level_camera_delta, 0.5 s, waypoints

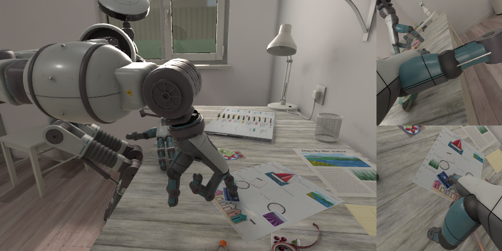R -2 303 382, -34 93 -11, 89 36 29, 66, tips 27 26 152, 38 175 121, 7 50 80. L -70 365 668, 14 97 -22, -9 23 97, 119, tips 154 -1 38, 37 -170 125, 6 -180 132. Camera 1091, 0 32 95, 100 1 0

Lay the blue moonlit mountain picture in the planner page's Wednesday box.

R499503499499501502501t500499500i499501499m500500500 L500501499501500500500t500500500i500499499m500501501
